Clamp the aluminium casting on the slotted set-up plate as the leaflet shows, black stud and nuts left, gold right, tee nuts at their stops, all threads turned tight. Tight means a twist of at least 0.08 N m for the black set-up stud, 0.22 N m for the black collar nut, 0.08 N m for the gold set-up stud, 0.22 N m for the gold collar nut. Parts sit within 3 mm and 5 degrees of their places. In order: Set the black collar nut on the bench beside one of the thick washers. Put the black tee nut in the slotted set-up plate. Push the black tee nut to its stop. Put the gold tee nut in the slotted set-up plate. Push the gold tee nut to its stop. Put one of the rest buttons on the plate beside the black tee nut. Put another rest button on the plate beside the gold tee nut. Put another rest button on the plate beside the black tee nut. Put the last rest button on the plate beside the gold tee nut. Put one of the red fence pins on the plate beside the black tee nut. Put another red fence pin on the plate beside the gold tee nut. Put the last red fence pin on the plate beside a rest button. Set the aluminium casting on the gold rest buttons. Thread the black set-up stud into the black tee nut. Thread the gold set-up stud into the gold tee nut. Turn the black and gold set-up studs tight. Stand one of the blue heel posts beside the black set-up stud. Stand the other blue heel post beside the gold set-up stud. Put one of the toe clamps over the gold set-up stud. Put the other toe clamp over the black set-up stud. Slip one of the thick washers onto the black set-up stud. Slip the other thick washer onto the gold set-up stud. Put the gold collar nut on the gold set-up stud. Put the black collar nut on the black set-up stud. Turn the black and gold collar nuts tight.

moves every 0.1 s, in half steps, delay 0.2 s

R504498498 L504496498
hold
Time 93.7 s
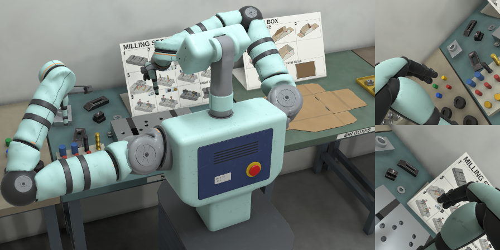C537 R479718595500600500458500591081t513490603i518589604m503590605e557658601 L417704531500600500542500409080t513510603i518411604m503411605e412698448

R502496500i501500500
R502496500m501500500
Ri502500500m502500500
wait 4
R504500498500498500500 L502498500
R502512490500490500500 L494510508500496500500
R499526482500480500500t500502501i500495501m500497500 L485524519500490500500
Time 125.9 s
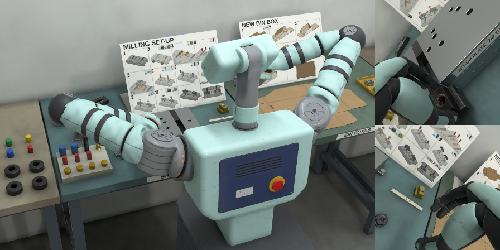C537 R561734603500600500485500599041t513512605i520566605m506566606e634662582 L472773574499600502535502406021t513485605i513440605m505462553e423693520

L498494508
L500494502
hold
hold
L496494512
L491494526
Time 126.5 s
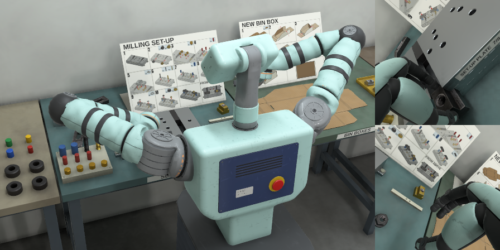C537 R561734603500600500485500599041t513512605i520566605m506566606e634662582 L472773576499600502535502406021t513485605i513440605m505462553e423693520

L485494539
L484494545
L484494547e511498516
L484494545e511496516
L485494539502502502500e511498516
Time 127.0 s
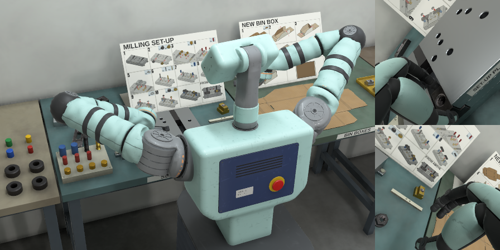C537 R561734603500600500485500599041t513512605i520566605m506566606e634662582 L469773584499600501535502406021t513485605i513440605m505462553e424693522

L489496530t501484497i502514497e509502514
L495496516502500500500t500495499i500505499
L498496504t500501500i500499500
Lt500501500i500499500
Lt500502500i500499500
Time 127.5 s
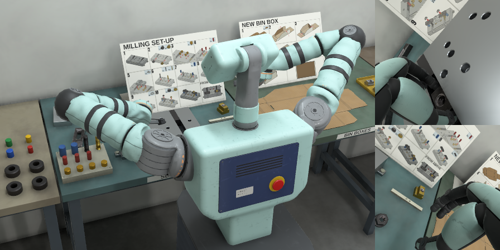C537 R561734603500600500485500599041t513512605i520566605m506566606e634662582 L465773594499600502534502406021t513485605i513440606m505462553e426693525

Lt500502500i500498500
Lt500505500i500494500m500500502
Lt500504500i500493500m500501505
Lt500502500i500495500m500502506
Li500498500m500501506
Lm500500505
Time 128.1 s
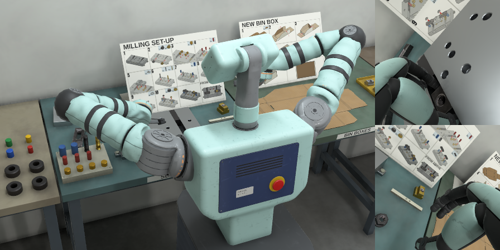C537 R561734603500600500485500599041t513512605i520566605m506566606e634662582 L465773594499600502535503406030t512490605i512433606m505463555e426693525

L500494496510500504500t500499500
L502490494520500507500
L502488494528500511500m500500501
L500488494532500511500
L498490500526500509500
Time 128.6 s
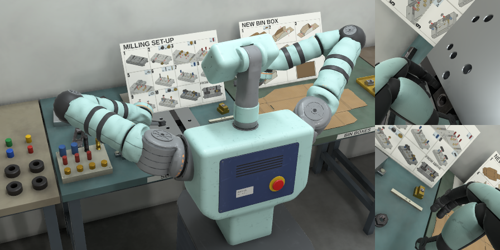C537 R561734603499600500485500599041t513512605i520566605m506566606e634662582 L465772594496599510534510407030t512490605i512431606m505464562e425694524

L496492508518500505500
L495496518e504504508
L493498522e506496512
L491496522
L493496520
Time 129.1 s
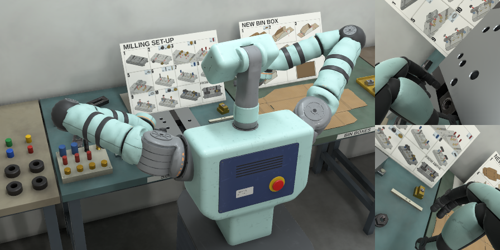C537 R561734603500600500485500599041t513512605i520566605m506566606e634662582 L464770596490595529533531411030t512491605i512431606m505464562e424699523

L496496512
hold
Lt501497500
hold
hold
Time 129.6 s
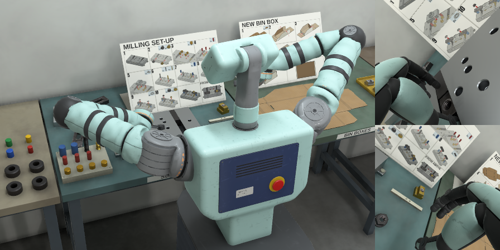C537 R561734603499600500485500599041t513512605i520566605m506566606e634662582 L462770600490595529533531411032t512492605i512431606m505464562e425699524

Rt500498500i499504501m500496498
Rt499491501i497511501m499484490 Lt500496499
Rt500483500i496518500m499474474 Lt501495499
Rt500481499i495518498m500478466
Rt500486497i495512497m501487468
Rm501495485
Rt500497499m500498494 Lt500495500
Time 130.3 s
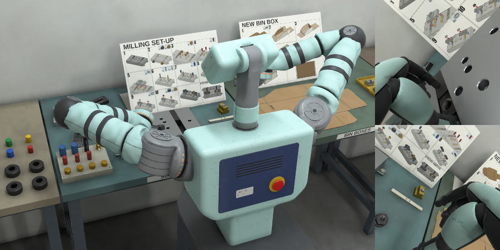C537 R561734603500600500485500599053t513497605i516584606m504541581e634662582 L462770600490595529533531411031t513491604i512431606m505464562e425699524

Rm500500497
hold
L504494492t500494501
L505490486
L504478490
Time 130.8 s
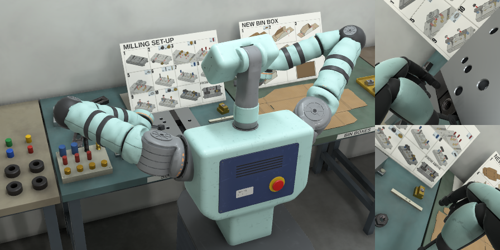C537 R561734603500600500485500599060t513490603i513587604m505537563e634662582 L462770600490595529533531411031t513491604i512431606m505464562e425699524

L502462494t500501500
L496440488498498500500t500503500e495458486
L491420478496496498500t500504500e493442474
L482420459492492496500e484440453
L472430441488490492500e482446439
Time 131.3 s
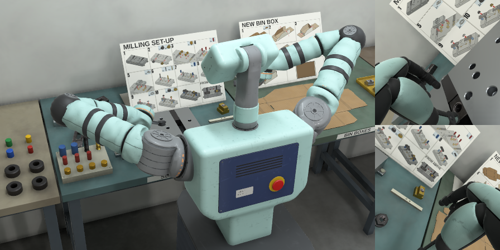C537 R561734603500600500485500599060t512489603i513587604m505537563e634662582 L463762598490595529533530411027t513487605i512431606m505464562e423693521

L465442429486488491500e483452427
L463452423484486491500
L461454421484484491500
L461456419482484493500
L463456421482486493500
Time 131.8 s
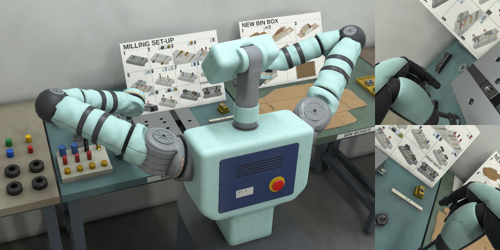C537 R561734603500600500485500599060t512489603i513587604m505537563e634662582 L455745582494598518544518412029t513489605i512431606m505464562e419679503

L465458425482488493500
L472468441486490495500
L480478461490492496500
L491488480
hold
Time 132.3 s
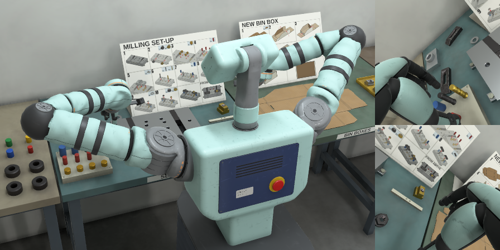C537 R561734603499600500485500599060t512489603i513587604m505537563e634662582 L446734562500600503555503416029t513490605i512431606m505464562e418675480

hold
hold
hold
hold
hold
R500498496
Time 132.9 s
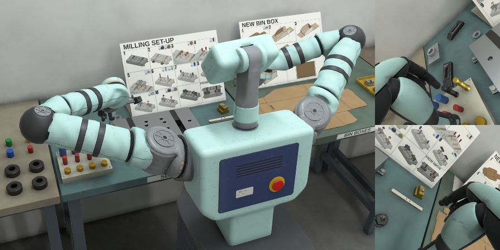C537 R561734603500600500485500599060t512489603i513587604m505537563e634662582 L445733559500600500556500417029t513490605i512431606m505464562e418675477

hold
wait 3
R502496498
R502494498e502506498 L500496498e500504502
Re504512498 L500494498e500512500
Re506518498 Le500520500
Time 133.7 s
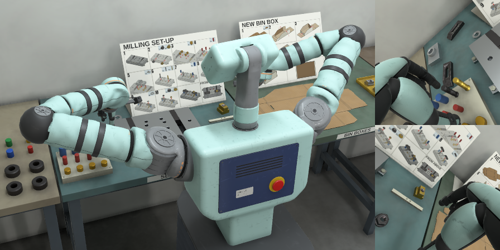C537 R560733603500600500485500599060t512489603i513587604m505537563e634662582 L445733559500600500556500417029t513490605i512431606m505464562e418675477

Re508520496 Le498526500
R502494498e508526496 Le498532500
R502494498e510532496 L502494498e498536500
Re510536498 Le498542500
Re508538498 Le498544502
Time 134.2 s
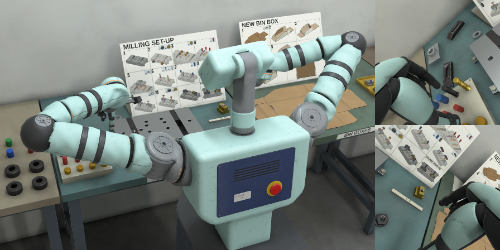C537 R561733603499600500485500599060t512489603i513587604m505537563e636667581 L444733559500600500556500417029t513490605i512431606m505464562e418681476

Re508540500 Le496546504
Re506542502 Le496548508
Re504542502 L502496498e496546510
Re504542504 Le494546512
R502498498e502538506 L502498498e495542514
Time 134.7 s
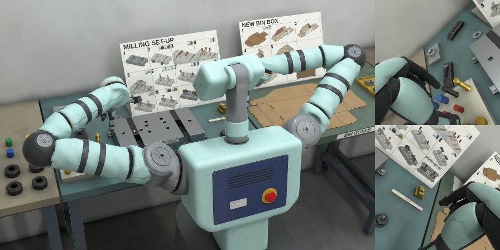C537 R560733603499600500485500599060t512489603i513587604m505537563e639678581 L444733559500600500556500417029t513490605i512431606m505464562e417693476

Re500534506 Le495536514
Re498528506 Le497528514
R502500498e496520506 L502498498e496522512
Re496512504 Le498514510
hold
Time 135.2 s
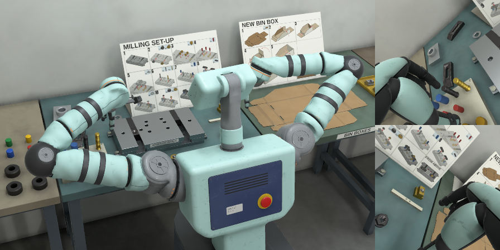C537 R561733603499600500485500599060t512489603i513587604m505537563e640688581 L445733559500600500556500417029t513490605i512431606m505464562e416704479

hold
hold
hold
hold
R500498500
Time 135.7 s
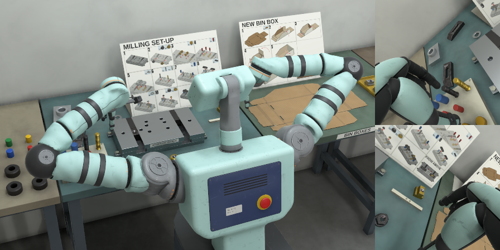C537 R561733603500600500485500599060t512489603i513587604m505537563e640689582 L445733559500600500556500417029t513490605i512431606m505464562e416706479

hold
hold
R498506512500496500500
R495518528500494500500t500507502i500497501e497522520
R492532550500488500500t500513502i500492501
